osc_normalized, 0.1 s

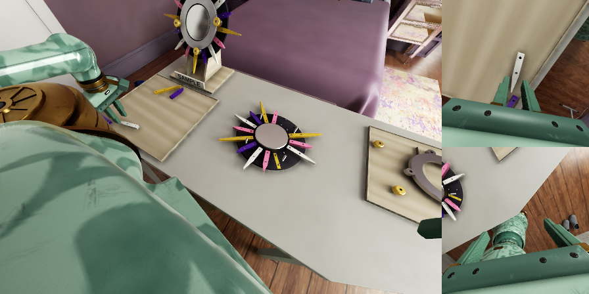R 383 -155 256, 0 0 -100, 0 -100 0, 110. L 191 578 50, -1 0 -100, -87 -50 1, 24. Base. Head 48 57. Camera 192 52 455, 36 40 -84, 74 -67 0

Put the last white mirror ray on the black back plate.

[0.000, 0.000, 0.000, 0.000, 0.000, 0.000, -1.00, 0.006, -0.008, -0.038, 0.000, 0.000, 0.000, 0.56, 0.000, 0.000, 0.000, 0.000, 0.000]
